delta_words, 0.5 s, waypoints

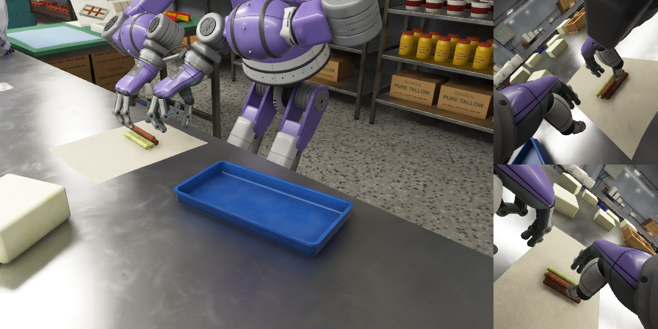R -263 409 1030, -1 100 -1, -74 -1 -67, 36, tips 15 21 124, 24 72 126, 7 72 125, -10 40 66. L -165 386 952, 0 100 -1, 94 0 35, 36, tips 15 -22 124, 24 -72 126, 6 -72 125, -10 -40 66. Base. Camera 466, 0 46 89, 100 0 0

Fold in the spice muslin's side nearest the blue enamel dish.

R left 70 up 25 near 49 tipaway 1 ccw 28 open 1t500499500i500500500m500500500r500500500 L right 35 down 21 away 70 cw 24 open 1t500501500i500500500m500500500r500499500
